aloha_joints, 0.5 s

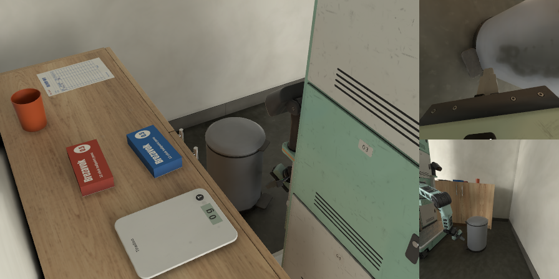R joints 28 94 15 109 -29 -46 50, 634 -89 144, 55 35 -76, 64 41 65, 0. Torso joints 272. Camera -548 799 1589, 69 -35 -63, -47 -88 -2
[0.497, 1.644, 0.269, 1.908, -0.510, -0.810, 0.870, 0.00, 0.272]

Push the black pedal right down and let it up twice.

[0.474, 1.841, 0.277, 1.632, -0.569, -0.736, 0.914, 0.00, 0.274]
